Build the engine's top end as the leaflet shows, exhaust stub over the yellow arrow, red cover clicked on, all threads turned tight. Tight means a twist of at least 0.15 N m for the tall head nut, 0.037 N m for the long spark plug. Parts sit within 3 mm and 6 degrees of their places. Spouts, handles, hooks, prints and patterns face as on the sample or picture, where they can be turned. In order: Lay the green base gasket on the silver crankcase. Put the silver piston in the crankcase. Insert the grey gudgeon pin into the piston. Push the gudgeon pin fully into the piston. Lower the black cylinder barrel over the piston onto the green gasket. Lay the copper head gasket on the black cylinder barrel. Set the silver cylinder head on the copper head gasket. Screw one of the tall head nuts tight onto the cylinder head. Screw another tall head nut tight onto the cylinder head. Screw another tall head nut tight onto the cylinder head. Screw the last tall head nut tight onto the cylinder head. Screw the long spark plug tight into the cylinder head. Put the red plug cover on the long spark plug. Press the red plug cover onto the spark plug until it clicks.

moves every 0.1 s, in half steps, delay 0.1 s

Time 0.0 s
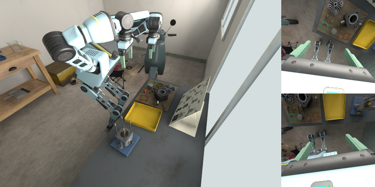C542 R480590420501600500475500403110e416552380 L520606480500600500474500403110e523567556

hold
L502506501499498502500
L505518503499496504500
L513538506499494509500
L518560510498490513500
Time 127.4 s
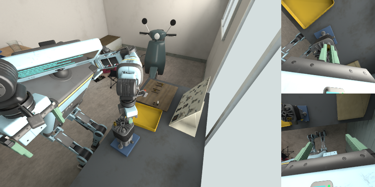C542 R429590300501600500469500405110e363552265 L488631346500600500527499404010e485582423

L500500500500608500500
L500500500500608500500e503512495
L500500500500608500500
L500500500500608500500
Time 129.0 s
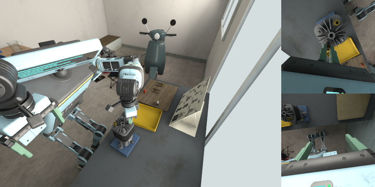C542 R429590300501600500469500405110e363553265 L487631346500600500480500598010e488594421

L502500501500608500500e498484503
L502500501500608500500
L502500501500608500500e500498500
L502500501500600500500
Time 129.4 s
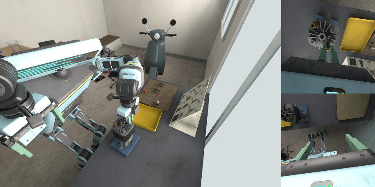C542 R429590300501600500469500405110e363552265 L487631346500600500556500583010e487593421

L500500500500564500500
L500500500500524500500
hold
hold
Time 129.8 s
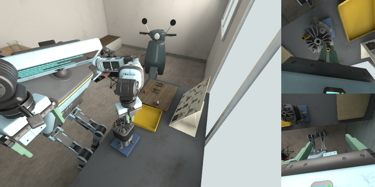C542 R429590300501600500469500405110e363552265 L488631346500600500588500547010e488594421

L500500500500500500510
L500500500500500500508
hold
hold
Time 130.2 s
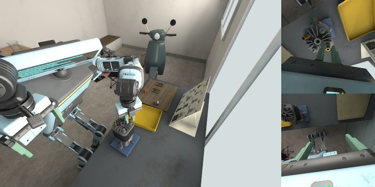C542 R429590300501600500469500405110e363552265 L488631346500600500589500547018e488594421

L501500498500492500500
L501500498500456500500
L500500500500416500500e498488506
L499500502500396500500
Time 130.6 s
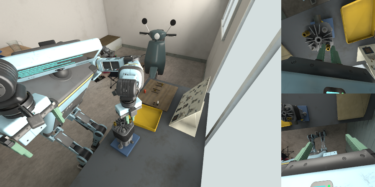C542 R429590300501600500469500405110e363552265 L488631345500600500576500565018e487594421

L500500500500392500500
L500500500500390500500
L500500500500390500500e498488503
L500500500500392500500
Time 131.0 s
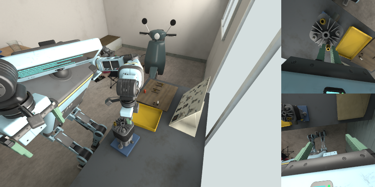C542 R429590300501600500469500405110e363552265 L488631346500600500496500600018e487591422

L500500500500392500500e496482502
L500500500500390500500
L502500501500390500500
L500500500500392500500e496486502
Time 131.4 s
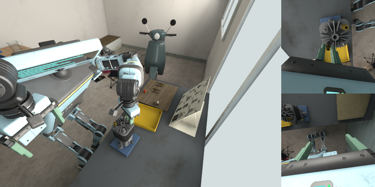C542 R429590300501600500469500405110e363553265 L488631346500600500432500573018e487588422

L500500500500392500500
L500498500500392500500
L500500500500392500500e496484499
L500500500500392500500
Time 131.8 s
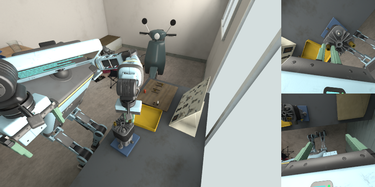C542 R429590300501600500469500405110e363553265 L488631346501600500400501503018e486586423

L500500500500390500500e493478500
L498500499500390500500
L500500500500392500500
L500500500499392502500e493482503
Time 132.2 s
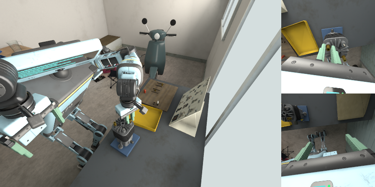C542 R429590300501600500469500405110e363553265 L488631346501600500429501429018e484582423

L500500500499392502500
L500498500500390500500
L500500500500392500500e491478499
L500500500500392500500
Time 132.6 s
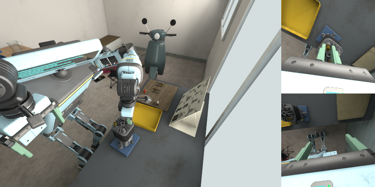C542 R429590300501600500469500405110e363553265 L488631346500600500502500400018e483578423

L500500500500392500500
L500500500500390500500e487476498
L500500500500398500500
L500500500500436500500
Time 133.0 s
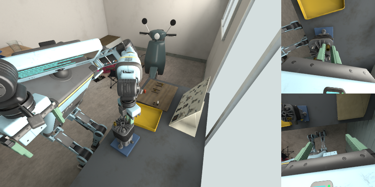C542 R429590300500600500469500405110e363553265 L488631346500600500573500432018e481573423

L500500500
hold
L500500500500500500482
hold
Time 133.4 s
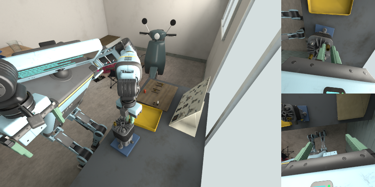C542 R429590300501600500469500405110e363553265 L488631346500600500585500447018e480572423

hold
hold
L500500500500508500500
L500500500500546500500
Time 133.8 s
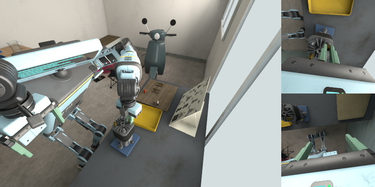C542 R429590300501600500469500405110e363553265 L488631346500600500584500445010e480572423

L500500500500586500500e509516501
L500500500500606500500
L500500500500610500500e511520502
L500500500500610500500
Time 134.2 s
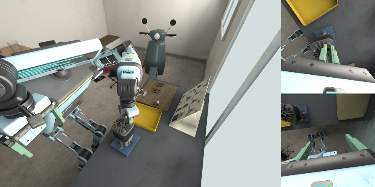C542 R429590300501600500469500405110e363553265 L488631346500600500537500407010e482575423

L500500500500610500500
L500500500500610500500e507518500
L500500500500610500500
L500500500500610500500
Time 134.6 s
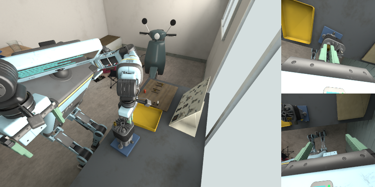C542 R429590300501600500469500405110e363553265 L488631346500600500458500409010e484580423

L500500500500610500500e506516502
L500500500500608500500
L500500500500610500500
L500500500500610500500e504514501
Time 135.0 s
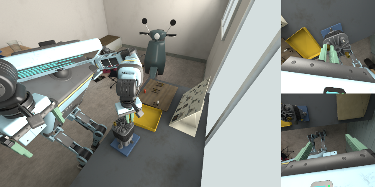C542 R429590300501600500469500405110e363552265 L488631346501600500405501468010e485584423

L502500501500610500500
L502500501500610500500
L502500501500610500500e504514498
L502500501500610500500
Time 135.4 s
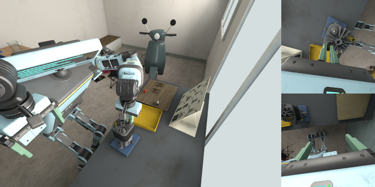C542 R429590300501600500469500405110e363553265 L488631346501600500417501556010e486588422

L502500501500610500500e503510499
L502500501500610500500
L502500501500608500500
L502500501500610500500e502510497
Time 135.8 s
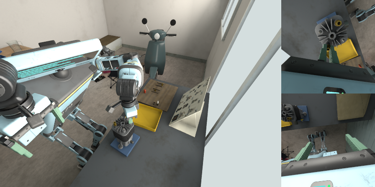C542 R429590300501600500469500405110e363553265 L487631346501600499474501597010e487590422

L502500501500610500500
L502500501500610500500
L502500501500610500500e501506498
L502500501500610500500
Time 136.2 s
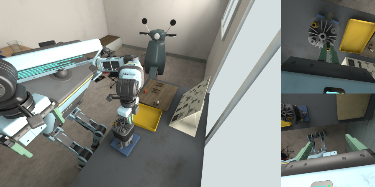C542 R429590300501600500469500405110e363553265 L487631346500600499553500585010e488593422

L502500501500602500500
L502500501500564500500
L500500500500522500500
L500500500500504500500
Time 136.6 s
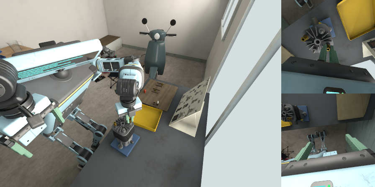C542 R429590300501600500469500405110e363553265 L488631346500600499591500542010e488595421

hold
hold
L503500499500500500510
L503500499500492500508
L500500500500454500500e498488499
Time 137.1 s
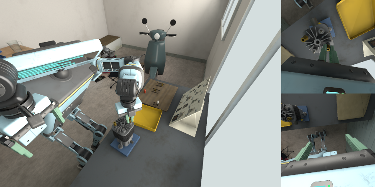C542 R429590300501600500469500405110e363553265 L488631346500600499591500541013e488595421

L498500499500414500500
L500498500500396500500
L500502500502392501500e497488501
L500500500502392501500
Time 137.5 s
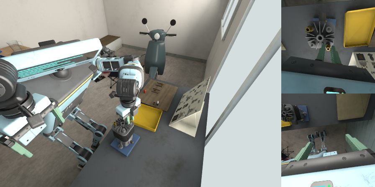C542 R429590300501600500469500405110e363552265 L488631346500600499550500586018e487592422

L500500500500392500500
L499500502500390500500e498486503
L499500502500390500500
L500498500500392500500
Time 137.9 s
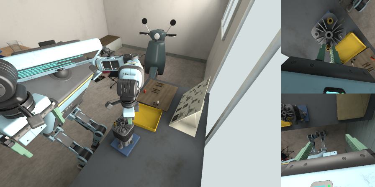C542 R429590300501600500469500405110e363553265 L488632346500600500482500598018e487591422

L500500500500392500500e497488501
L501500498500392500500
L500500500500392500500e496484502
L500500500500392500500
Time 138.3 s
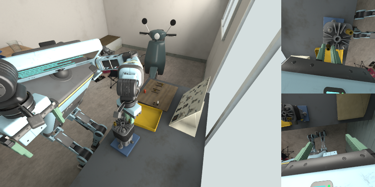C542 R429590300501600500469500405110e363553265 L488631346500600499417501555018e486588423

L500498500500390500500
L500500500500390500500e494482501
L500500500500392500500
L500500500500392500500
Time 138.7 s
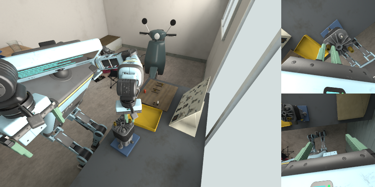C542 R429590300501600500469500405110e363553265 L488631346500600500402500478018e486585423

L498500499499392502500e494482498
L500500500500392500500
L500498500500390500500e492478502
L500500500500390500500
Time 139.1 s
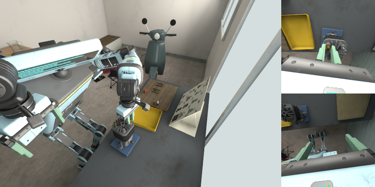C542 R429590300501600500469500405110e363553265 L488631346501600500448500415018e484581423

L500500500500392500500e490478500
L500502500500392500500
L500500500500392500500
L500500500500392500500e488476499
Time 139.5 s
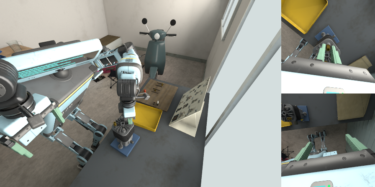C542 R429590300501600500469500405110e363553265 L488632346500600500536500407018e482576423

L500498500500400500500
L500498500500436500500
L500500500500476500500
hold
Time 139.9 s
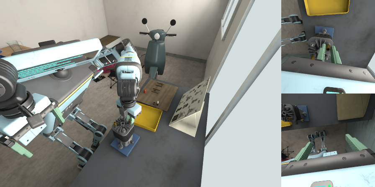C542 R429590300501600500469500405110e363552265 L488631346500600500580500440018e480573422

L500500500500500500482
hold
hold
hold
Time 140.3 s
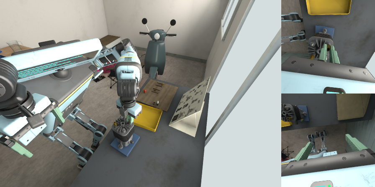C542 R429590300501600500469500405110e363553265 L488631346500600500581500442011e480573422

L501500498498508499500
L501500498498546499500
L501500498498586499500e509516501
L501500498500604500500
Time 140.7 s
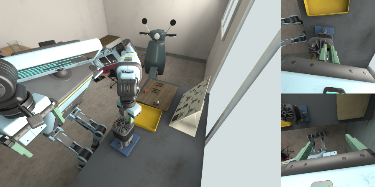C542 R429590300501600500469500405110e363553265 L488631346500600500573500431010e481574423

L500500500499608502500e511520502
L500500500499608502500
L500500500499610502500
L500500500499608502500e509520501
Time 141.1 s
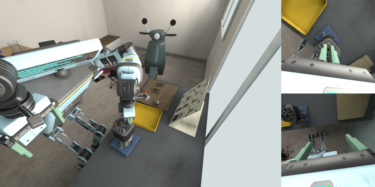C542 R429590300501600500469500405110e363552265 L488631346501600500503500400010e483578423

L500500500499608502500
L500500500500608500500
L500500500500610500500e506516499
L500500500500608500500
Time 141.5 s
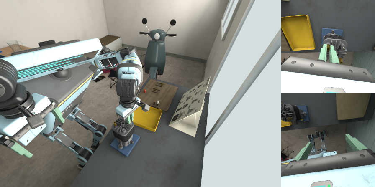C542 R429590300501600500469500405110e363553265 L488631346501600500423500436010e485583423

L500500500500608500500
L502500501500610500500e504512498
L502500501502608501500
L502500501502608501500
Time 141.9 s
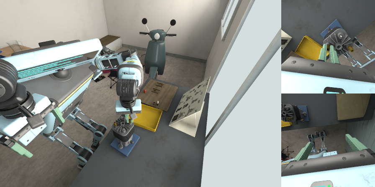C542 R429590300501600500469500405110e363553265 L488631346501600499400501502010e486586423

L502500501500608500500e504514498
L502500501500608500500
L502500501500608500500
L502500501500608500500e502510497
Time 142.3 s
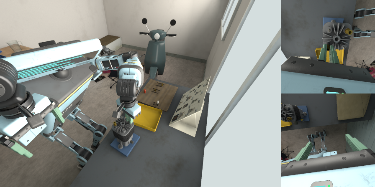C542 R429590300501600500469500405110e363553265 L487631346500600499432501573010e487589422

L502502501500610500500
L502502501500610500500
L503500499500608500500e501508498
L503500499500608500500
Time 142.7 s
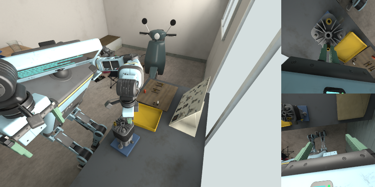C542 R429590300501600500469500405110e363553265 L487631346500600500506500600010e487592422

L503500499500608500500
L503500499500610500500e501506496
L503500499500602500500
L503500499500564500500
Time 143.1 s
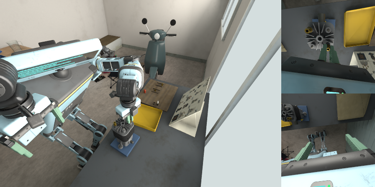C542 R429590300501600500469500405110e363552265 L487631346500600500576500565010e488594421

L503500499500524500500
hold
hold
L500500500500500500500
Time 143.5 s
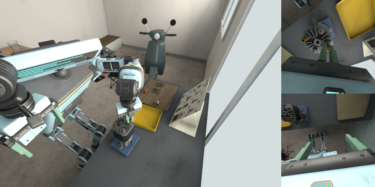C542 R429590300501600500469500405110e363552265 L487631346500600500591500540010e488595421

hold
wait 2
L500500500500500500510
L500500500500500500508
L500500500500496500500
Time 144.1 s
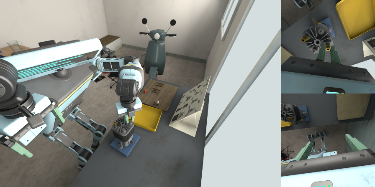C542 R429590300501600500469500405110e363552265 L488631346500600500592500540018e488595421

L501500498500466500500
L501500498500430500500
L500502500500410500500e499490502
L500500500500408500500
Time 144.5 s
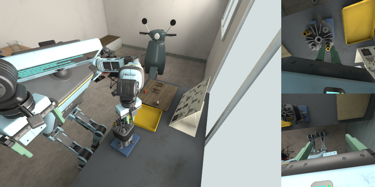C542 R429590300501600500469500405110e363552265 L488632346500600500573500569018e488595421

L500500500500406500500
L500502500500406500500
L500500500500406500500e498488506
L500498500500406500500
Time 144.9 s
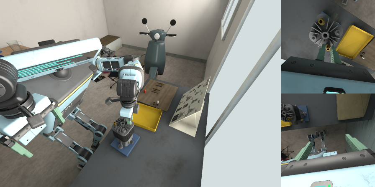C542 R429590300501600500469500405110e363552265 L488632346500600500512500599018e488593421

L500498500500406500500
L500500500500406500500e497488501
L500500500500406500500
L500500500500408500500
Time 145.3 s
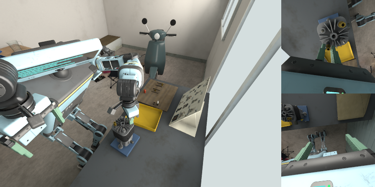C542 R429590300500600500469500405110e363552265 L488632346501600499445501584018e487591422

L500500500500438500500
L500500500500474500500
hold
L500500500500500500482
